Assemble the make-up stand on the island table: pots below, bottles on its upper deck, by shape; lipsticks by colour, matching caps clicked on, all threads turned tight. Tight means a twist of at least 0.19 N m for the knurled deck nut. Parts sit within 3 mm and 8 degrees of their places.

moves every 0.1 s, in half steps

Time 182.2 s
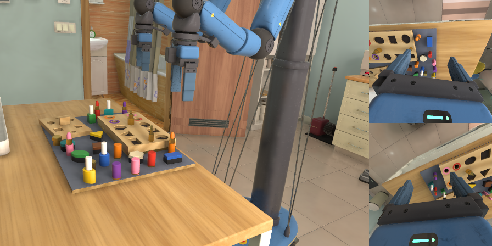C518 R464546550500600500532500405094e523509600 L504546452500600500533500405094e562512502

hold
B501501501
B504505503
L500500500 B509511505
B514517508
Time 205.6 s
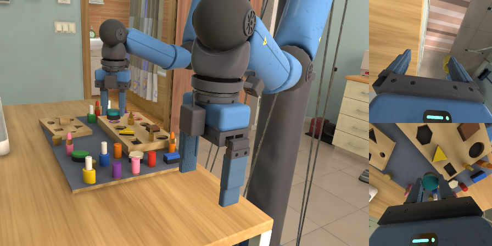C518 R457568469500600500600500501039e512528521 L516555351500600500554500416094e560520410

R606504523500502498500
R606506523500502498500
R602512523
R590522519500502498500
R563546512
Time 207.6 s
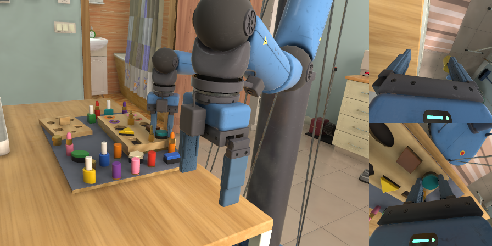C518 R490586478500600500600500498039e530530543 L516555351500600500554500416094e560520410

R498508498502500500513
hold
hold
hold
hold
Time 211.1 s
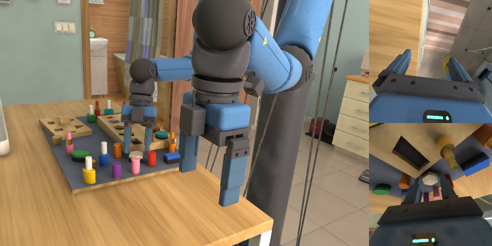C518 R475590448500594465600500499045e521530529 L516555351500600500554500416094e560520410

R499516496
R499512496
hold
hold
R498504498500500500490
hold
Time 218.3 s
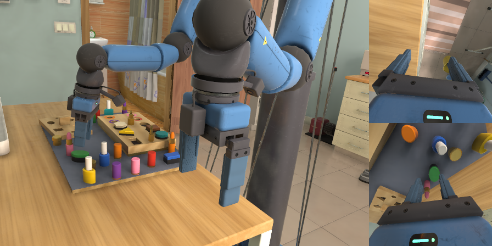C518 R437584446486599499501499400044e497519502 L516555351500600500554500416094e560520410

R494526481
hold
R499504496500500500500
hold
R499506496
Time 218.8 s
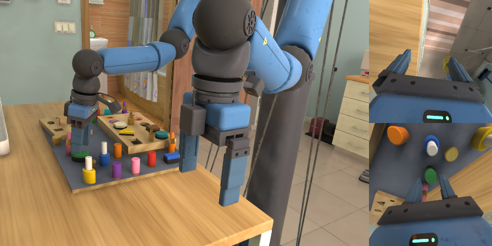C518 R436586444487599501496500400044e495518500 L516555351500600500554500416094e560520410

R497516494500502498500
R497526494500504498500
R497526496500504500500
R499524496
R499518496
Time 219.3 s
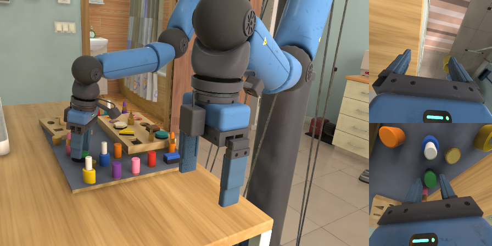C518 R436591444487599501493500400044e495517499 L516555351500600500554500416094e560520410

R497512496
R497510496
hold
hold
R499504496500500500484
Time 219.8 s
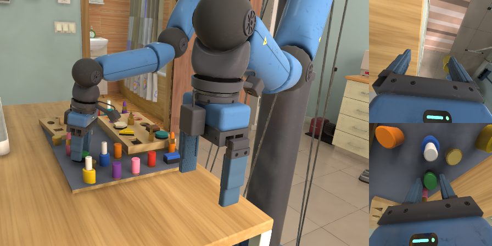C518 R436592444487599501493500400044e494517498 L516555351500600500554500416094e560520410

R499504496
hold
hold
hold
hold
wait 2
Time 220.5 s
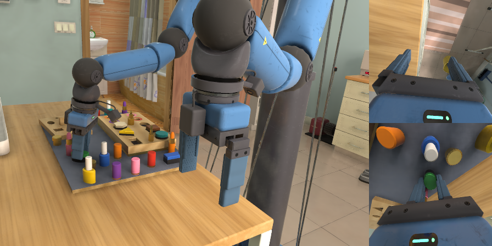C518 R436592444487599501493500400031e495517499 L516555351500600500554500416094e560520410

hold
hold
R497508494
hold
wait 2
R500490502500504500500
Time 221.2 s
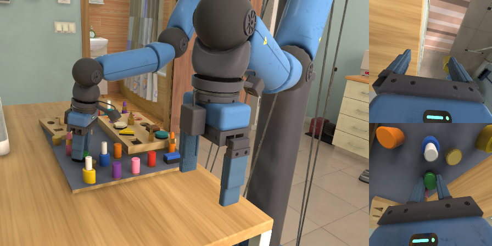C518 R437591444487599501493500400031e494517498 L516555351500600500554500416094e560520410

R506470513500508500500
R518452532500516500500
R530440550500524500500
R537436559502528500500
R538438563502530498500
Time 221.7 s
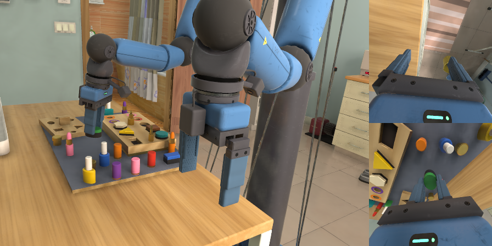C518 R444575457487599503474500403031e503523509 L516555351500600500554500416094e560520410

R540450565500532498500
R542466570502534500500
R543484574502534500500
R545496574502534498500
R547504576502536498500
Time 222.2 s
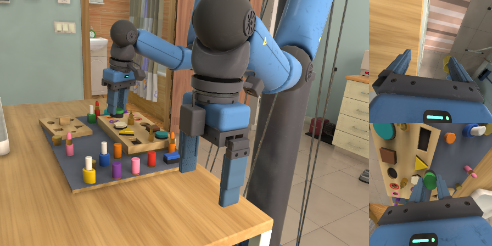C518 R456568477489599507445500417031e515529524 L516555351500600500554500416094e560520410

R547504576500536500500
R547504574500534500500
R545506572502534498500
R545514572502534498500
R542526568502532500500
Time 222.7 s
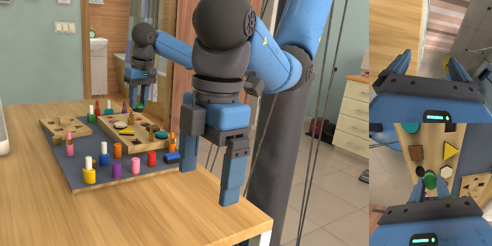C518 R469570499492599510421500439031e530530539 L516555351500600500554500416094e560520410

R530546548502524500500
R517560526500514500500
R509558509500506500500
R502546500
R499526496
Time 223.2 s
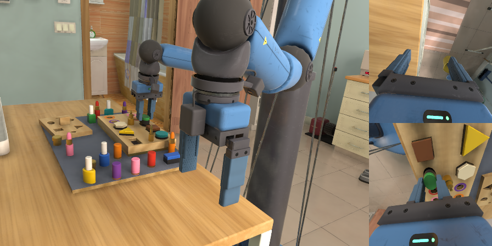C518 R473583505493599511415500447031e538528546 L516555351500600500554500416094e560520410

hold
hold
hold
hold
hold
R499500496
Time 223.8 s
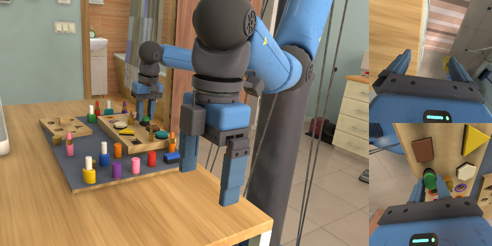C518 R473583505493599510415500447031e538528546 L516555351500600500554500416094e560520410

hold
hold
hold
R502506496
R502510496
R502514496
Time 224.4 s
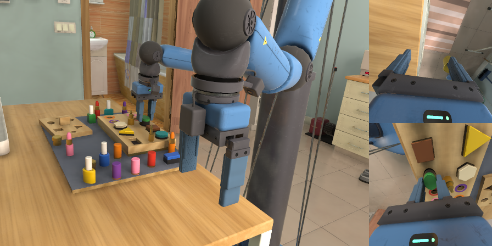C518 R473583505493599510415499447031e538528546 L516555351500600500554500416094e560520410

R500514496
R500514496
R500512496
R500510496
R499508496500500498508
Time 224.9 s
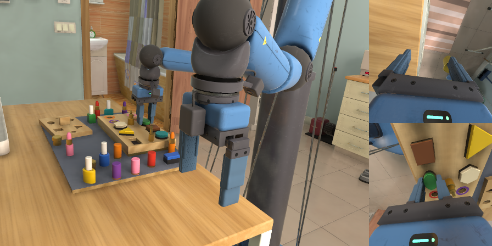C518 R473586505493599511415499447031e538528546 L516555351500600500554500416094e560520410

hold
hold
hold
hold
hold
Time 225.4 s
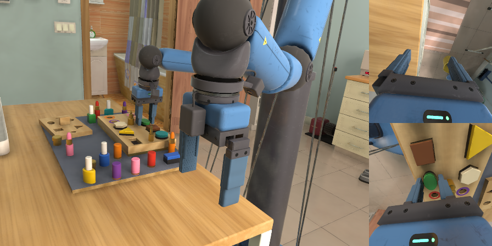C518 R473586505494599510415500447039e538528546 L516555351500600500554500416094e560520410

hold
hold
R500484496
R500462496
R501444494
R504436486
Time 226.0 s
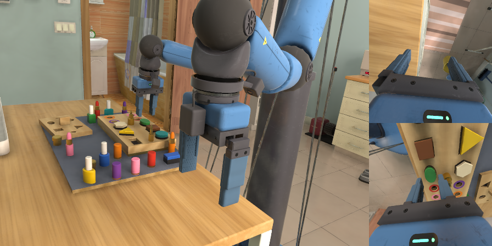C518 R474576505493599510415500447039e538528546 L516555351500600500554500416094e560520410

R515452464500502498500
R528478437498502498520
R539494416496502498500
R544502407495502495500
R546504403495502495500
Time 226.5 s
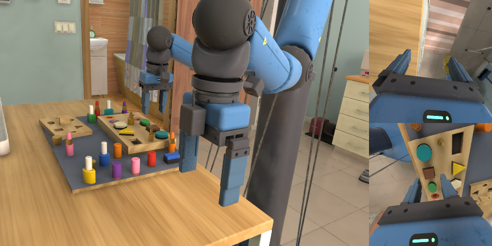C518 R483571486495600507414500448056e530530542 L516555351500600500554500416094e560520410

R547504401495502495500
R547506401495500495500
R545510401493502495500
R544522403493502495500
R541538410495502495500
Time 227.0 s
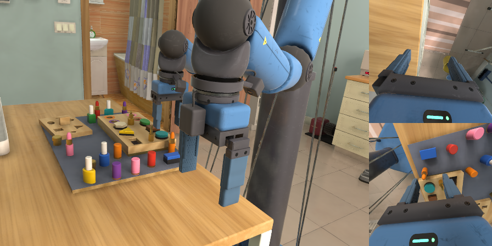C518 R496573460498600503414500449059e523530529 L516555351500600500554500416094e560520410

R533556430
R523568448496500498500
R512562471
R501546488
R499528496498502500500
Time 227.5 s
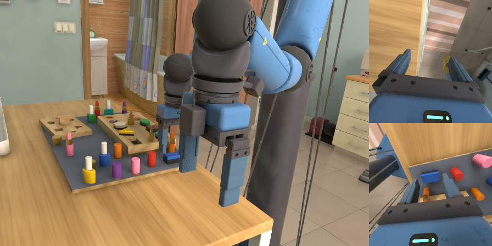C518 R501586451500600501414500450059e522529523 L516555351500600500554500416094e560520410

hold
hold
hold
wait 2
R498506498
hold
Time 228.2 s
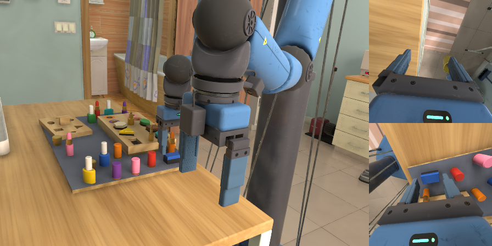C518 R501587451500600500413500450059e522529523 L516555351500600500554500416094e560520410

hold
hold
R499516496500498500500
R499526496
R500526496
R500522496
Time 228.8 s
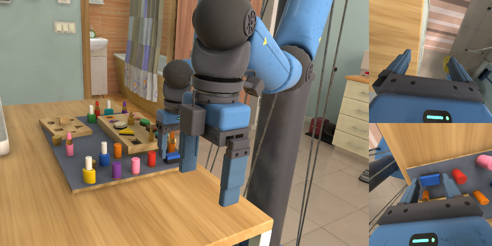C518 R501590451500600500414500450059e522529524 L516555351500600500554500416094e560520410

R499516496
R499510496
hold
hold
R498506498500500500484
hold
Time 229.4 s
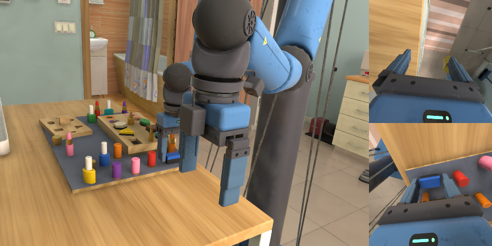C518 R501592451500600500414500450059e522529524 L516555351500600500554500416094e560520410

hold
R500504496
hold
hold
R494486497500494498500
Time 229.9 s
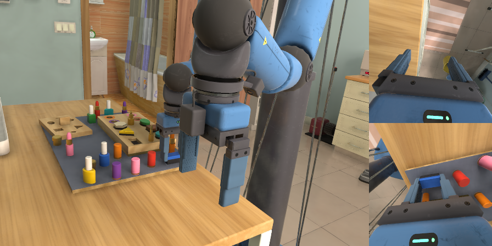C518 R501592451500600500414500449046e522529524 L516555351500600500554500416094e560520410

R490464501500488498500
R485442504500478500500
R481428506500470500500
R477426507502466500500
R477432507502466500500
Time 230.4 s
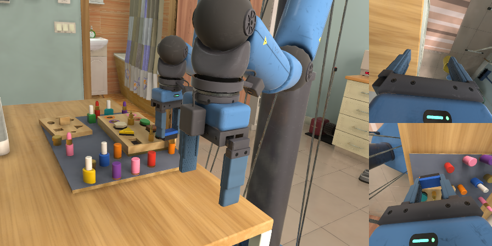C518 R496573454500600500429500429046e521529524 L516555351500600500554500416094e560520410

R477454507502466500500
R475478507502466500500
R475494505500464500500
R477502507500464500500
R477506507500466500500
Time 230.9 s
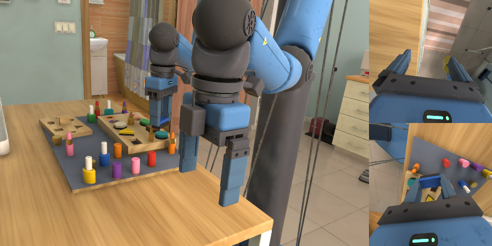C518 R490568457500600500457500410046e520529523 L516555351500600500554500416094e560520410

R477504507500466500500
R477504507502466500500
R477504507502466500500
R477504507500466500500
R477504507500464500500
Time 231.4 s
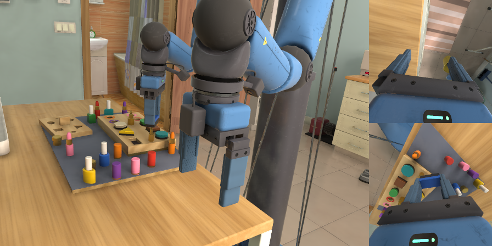C518 R484568460500600500489500401046e519529524 L516555351500600500554500416094e560520410

R475504507500464500500
R475504507500466500500
R477504507502466500500
R477506507502466500500
R477514507500466500500
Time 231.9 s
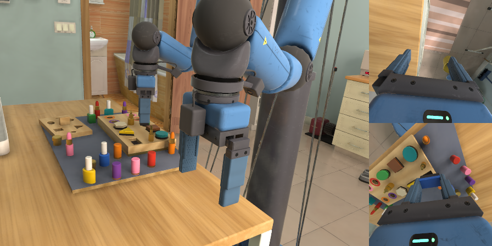C518 R477569463500600500522500403046e518529524 L516555351500600500554500416094e560520410

R477526507500466500500
R477546507500466500500
R477562507500466500500
R481558506500472500500
R486544502500480500500
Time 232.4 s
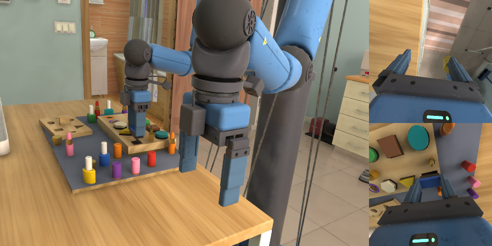C518 R472581466500600500550500413046e518529525 L516555351500600500554500416094e560520410

R492526499500488502500
R496510498
hold
hold
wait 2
R500508496
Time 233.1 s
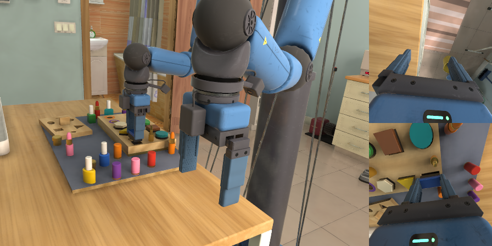C518 R471583466499600500553500415046e518529526 L516555351500600500554500416094e560520410

R500512496500500498500
R500514498
R500514496
R500514496
R499514496
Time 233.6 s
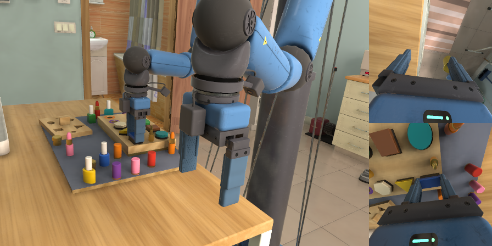C518 R471585466500600500553500415046e518529526 L516555351500600500554500416094e560520410

R498514498
R498510498500500500510
R499506496500500500509
hold
hold
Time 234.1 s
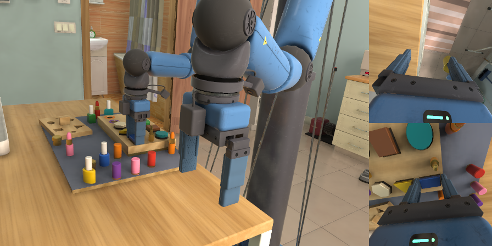C518 R471587466500600500553500415055e518529526 L516555351500600500554500416094e560520410

hold
hold
R498486498
R492470501
R472472513
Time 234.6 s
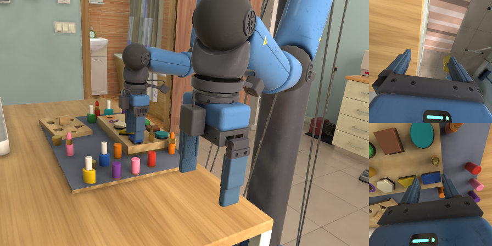C518 R470582467500600500553500415055e518529526 L516555351500600500554500416094e560520410

R451482522500498500470
R431492534500496500500
R418500542502494500500
R412504543502494500500
R410504543500496500500
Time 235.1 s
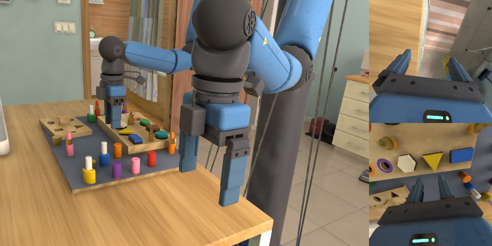C518 R449580478500600500557499418031e512529524 L516555351500600500554500416094e560520410

R410504545500496500500
R412504545502494502500
R412504543502494502500
R412504543502496500500
R412502545502496500500
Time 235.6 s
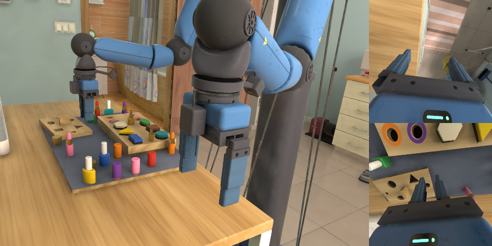C518 R425580491501600500560500420025e499525521 L516555351500600500554500416094e560520410

R412502545500496502500
R414502544500494502500
R418504540
R440510529502498500500
R464516516502498500500
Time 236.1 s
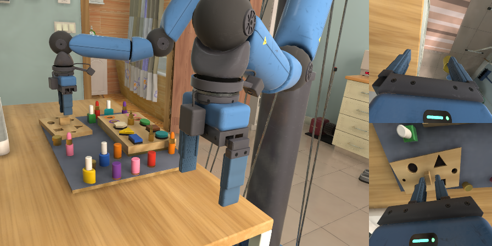C518 R406581502500600500563500423025e482518521 L516555351500600500554500416094e560520410

R483514504
hold
hold
hold
R498502498
hold
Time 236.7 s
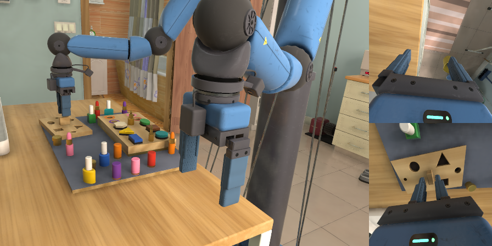C518 R404582503500600500564500423025e481517521 L516555351500600500554500416094e560520410

hold
R498502498
hold
R498502498
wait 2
R499520496
R497534496498500500500
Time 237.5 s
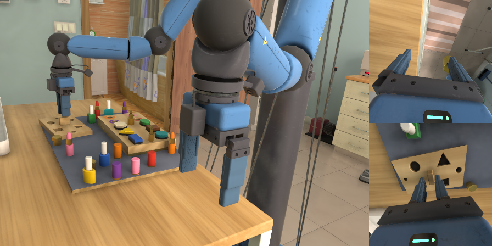C518 R404583503500600500564500423025e480517521 L516555351500600500554500416094e560520410

R497536496
R499532496
R499524496
R499514496
R498508498
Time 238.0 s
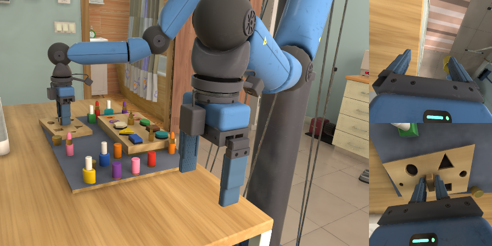C518 R404590503500600499564499423025e479516521 L516555351500600500554500416094e560520410

hold
hold
R499502496500500500483
hold
hold
hold
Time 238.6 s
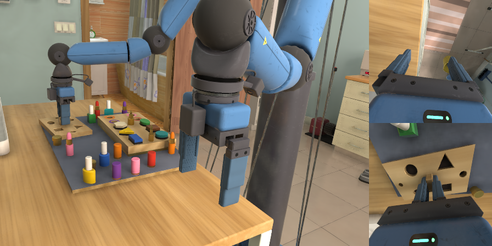C518 R404590502500600499564499423015e479516521 L516555351500600500554500416094e560520410

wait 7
R500504496
hold
hold
R506484497502492498500
R513460496502484498500
R517436492502476500500
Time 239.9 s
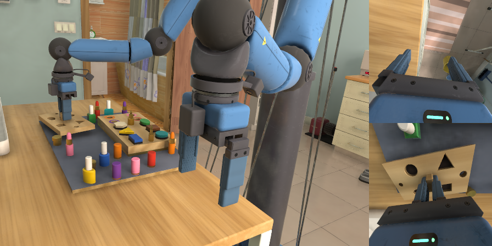C518 R406584502500600500570500429014e481518521 L516555351500600500554500416094e560520410

R526420489500468500500
R530418490500464500500
R530430490500462498500
R528458489500462498500
R526482487500462500500
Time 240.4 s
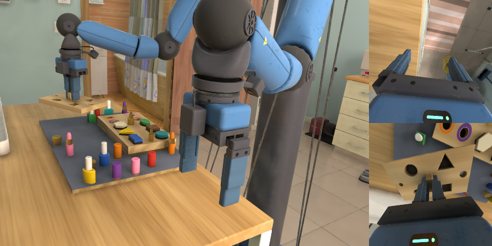C518 R414567500500600500590500457014e488521522 L516555351500600500554500416094e560520410

R528496487502462500500
R528502489502464500500
R530502490500464500500
R530502490500462498500
R528502489500462498500
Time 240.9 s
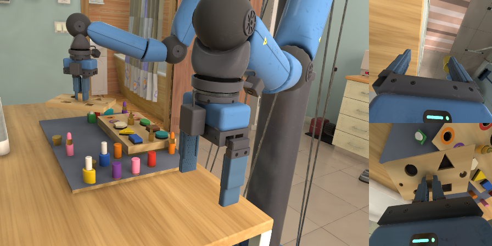C518 R422566498500600501600500492014e494524522 L516555351500600500554500416094e560520410

R528502489500464500500
R528502489500464500500
R528502489500464500500
R528500489500464500500
R530502490500462500500
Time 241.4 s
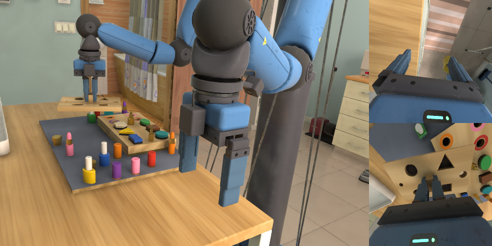C518 R430566496499600500596501527014e501526524 L516555351500600500554500416094e560520410

R528502489500462500500
R530502490500464498500
R528502489500464498500
R528502489500464500500
R528502489500464500500
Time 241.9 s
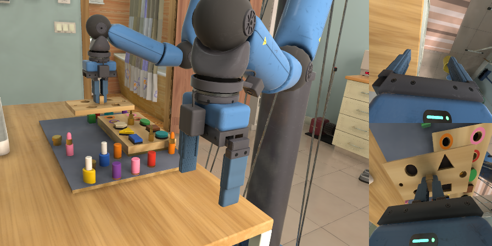C518 R438566494499600500581501559014e507528525 L516555351500600500554500416094e560520410

R530502490500464500500
R530502490500462500500
R528502487500462500500
R528502489502464500500
R528502489502464500500
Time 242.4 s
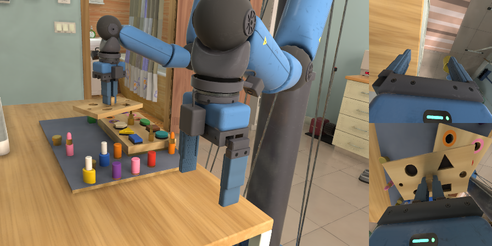C518 R446566492499600500555500584014e512529527 L516555351500600500554500416094e560520410

R528502489500464498500
R528502487500464498500
R530502490500462500500
R530502490500462500500
R528502489500464500500
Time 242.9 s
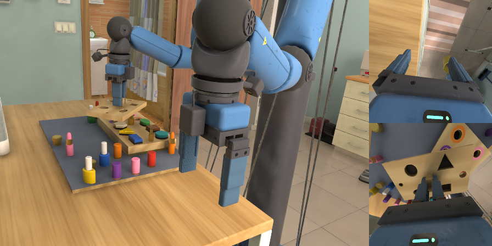C518 R455566490499600500521500598014e518530529 L516555351500600500554500416094e560520410

R528502489500464500500
R528502489500464498500
R528500489500464498500
R530502490500462500500
R530502490500462500500
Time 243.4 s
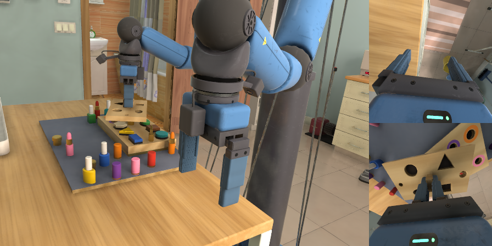C518 R463566488499600500485500599014e522530532 L516555351500600500554500416094e560520410

R528502489500464500500
R528502489500464498500
R528502487500464498500
R528504489500464500500
R523510491500472500500
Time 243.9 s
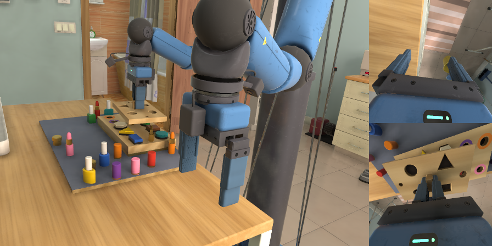C518 R471567486499600500453500588014e525530535 L516555351500600500554500416094e560520410

R515514492500480500500
R507510495500490500500
hold
hold
hold
R499508496502500498500
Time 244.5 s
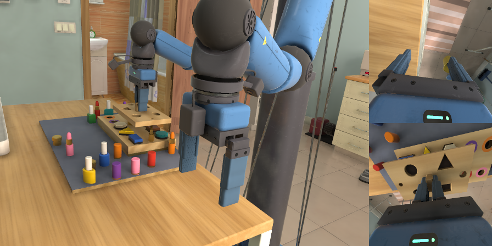C518 R472568485499600499447500585014e527530537 L516555351500600500554500416094e560520410

R499514496
R499518496
R500518496
R500518498
R498518498
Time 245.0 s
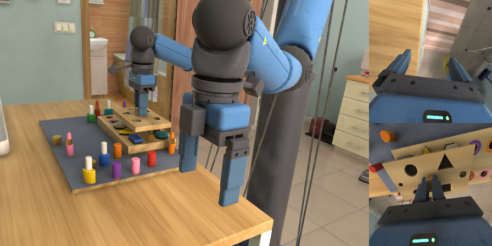C518 R472572485500600500447500585014e527530537 L516555351500600500554500416094e560520410

R499520496
R499522496
R499518496
R499512496500500500511
hold
